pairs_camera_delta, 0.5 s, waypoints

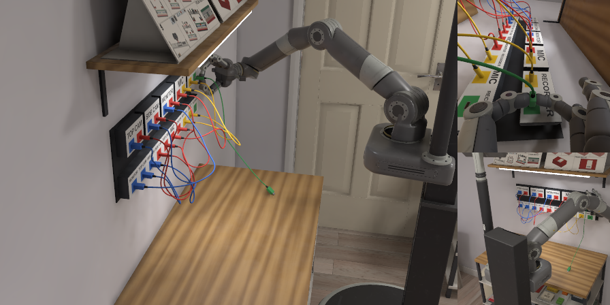R -106 -284 2073, -70 23 -68, 5 -93 -37, 5, tips 0 -17 157, 30 95 176, 0 11 160, -30 94 176. Base. Camera 1852, 1 -91 -42

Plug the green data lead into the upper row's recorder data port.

position x=-9 y=+0 z=+0 grip=-5 thumb thumb_x=+0 thumb_y=+18 thumb_z=-11 index index_x=+0 index_y=+0 index_z=+0 middle middle_x=+0 middle_y=-29 middle_z=-21 ring ring_x=+0 ring_y=+0 ring_z=+0 | base forward=+0 left=+0 turn_left=+0.0
